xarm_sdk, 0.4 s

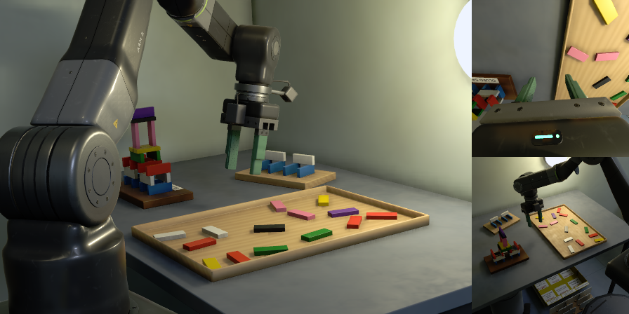R 560 263 880, -22 1 -98, 1 -100 -1, 60. Camera -334 -836 1194, 61 76 -20, 77 -63 -5
arm.set_servo_cartesian([560.3, 263.2, 880.5, -179.3, 12.7, 1.0])
arm.set_gripper_position(464)

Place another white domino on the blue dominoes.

arm.set_servo_cartesian([477.7, 202.7, 867.3, -179.7, 35.5, -2.9])
arm.set_gripper_position(460)
